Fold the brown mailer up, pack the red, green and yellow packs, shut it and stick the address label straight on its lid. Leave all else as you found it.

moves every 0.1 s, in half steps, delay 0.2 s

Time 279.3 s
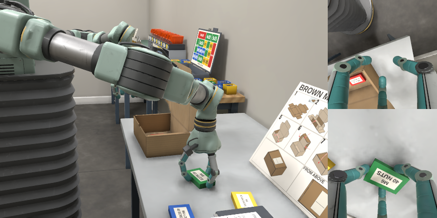C517 R531617462500600500456500590058t500462646i532518646m468518646e492533409 L464585574500600500463500593052t500534646i529483647m470483646e413540620

R498450500
R496406503
R482374517500502500500
R464372533500506500500
R441390556500510500500e511430511
R427412570500512500500e516440526
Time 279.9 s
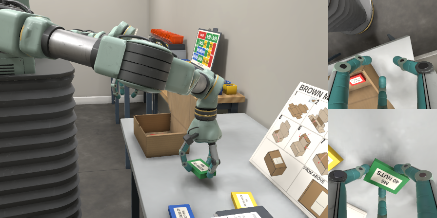C517 R530605464500600500457500590058t500462646i532518646m468518646e493524407 L464585574500600500463500593052t500534646i529483647m470483646e413540620

R415444588500514500500
R410470601498516500500
R417488616500518502500
R428494627500518502500
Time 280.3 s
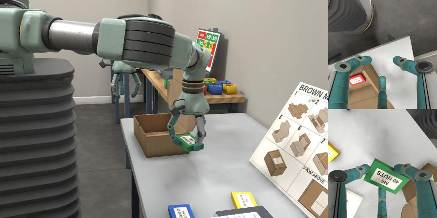C517 R520592475500600500463500593058t500462646i532518646m468518646e495516412 L464585574500600500463500593052t500534646i529483647m470483646e413540620

R441498635500516502500
R452500640i488495497
R460502642500506500500
R469504643
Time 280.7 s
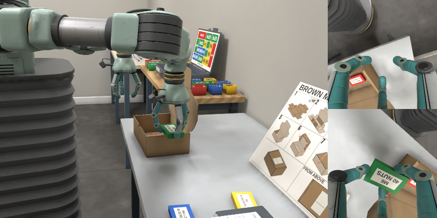C517 R509591494500600500472500596058t500462646i532518646m468518646e500515429 L464585574500600500463500593052t500534646i529483647m470483646e413540620

R471506645
R474506637
R479504602
hold
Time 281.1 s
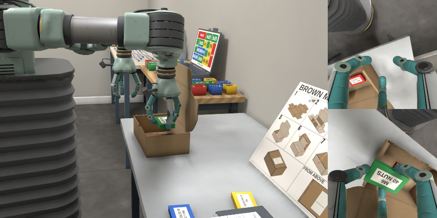C517 R504593517500600499473501596058t500462646i531518646m468518646e501516452 L464585574500600500463500593052t500534646i529483647m470483646e413540620

Rm512496497
hold
R498496498
hold
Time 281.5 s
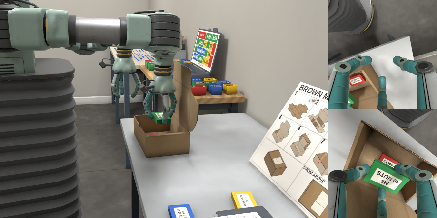C517 R502593527500600499474500596058t500462646i532518646m469518646e500516459 L464585574500600500463500593052t500534646i529483647m470483646e413540620

hold
hold
R499496496
hold
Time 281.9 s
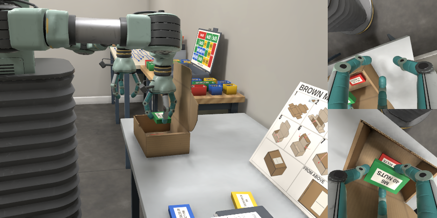C517 R502593527500600500473500596058t500462646i532518646m469518646e500516459 L464585574500600500463500593052t500534646i529483647m470483646e413540620

hold
hold
hold
R499526506
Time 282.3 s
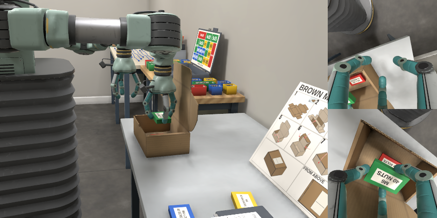C517 R502593527500600500473500596058t500462646i532518646m469518646e500516459 L464585574500600500463500593052t500534646i529483647m470483646e413540620

R498556512
R494582519i487496496
R495586521
R496570515
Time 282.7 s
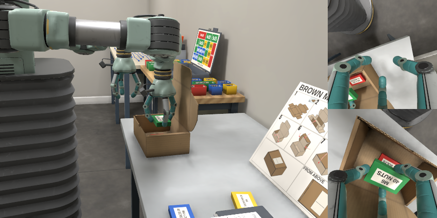C517 R502600529499600500473500596058t500462646i532518646m469518646e499521461 L464585574500600500463500593052t500534646i529483647m470483646e413540620

R497550508
R498532500
R498524498
R498516498
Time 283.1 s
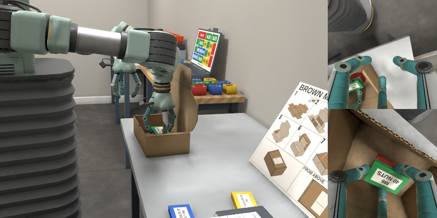C517 R501610531500600500473500596058t500463646i531519646m468518646e497529464 L464585574500600500463500593052t500534646i529483647m470483646e413540620

hold
hold
hold
hold
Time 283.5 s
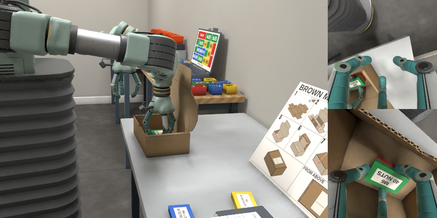C517 R501613531500600500473500596058t500463646i531519646m468518646e497530464 L464585574500600500463500593052t500534646i529483647m470483646e413540620

Rt500505499i491496498m509497498
Rt500502500i497499500m503499500
Rt500499500i501500500m499500500
Rt500498500i502501500m498501500
Rt500496500i502502500m498502500
Rt500496500i503502500m497502500
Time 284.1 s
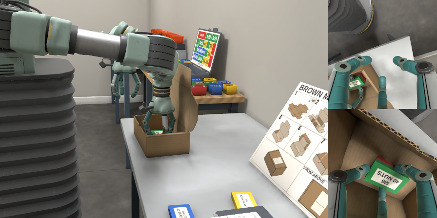C517 R501613531500600500473500596061t500461646i533519647m467519647e497530464 L464585574500600500463500593052t500534646i529483647m470483646e413540620

Rt500493500i507504500m493504500
Rt500494500
Rm495503500
Ri503501500
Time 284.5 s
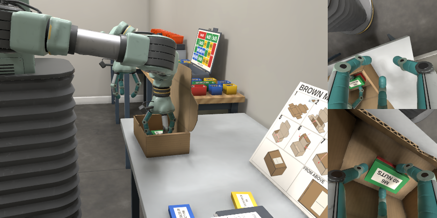C517 R501612531500600500473500596071t500456646i537522647m462522647e497530464 L464585574500600500463500593052t500534646i529483647m470483646e413540620

R497490496t500499500
R496456497
R493418495
R494390485
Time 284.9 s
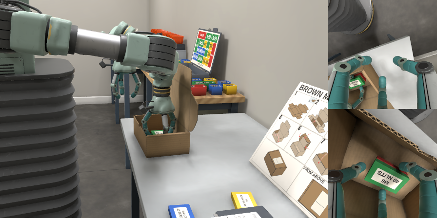C517 R501611531500600500473500596079t500453646i541523647m459524647e497529464 L464585574500600500463500593052t500534646i529483647m470483646e413540620

R496386470
R502402439
R506422410
R517450383500502500500
